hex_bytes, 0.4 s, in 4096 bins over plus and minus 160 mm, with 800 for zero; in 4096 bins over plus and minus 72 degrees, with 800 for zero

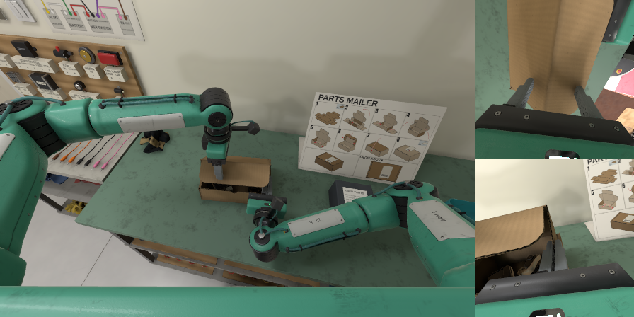R 98 556 370, 14 8 99, 99 3 -14, 2. L -49 488 383, 0 100 1, -11 1 -99, 75. Base. Head 0 50. Camera 669, 0 77 64, 100 0 0

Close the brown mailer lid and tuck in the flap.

800800800800800800FFF8067DF86D7997FC805518800800800800800
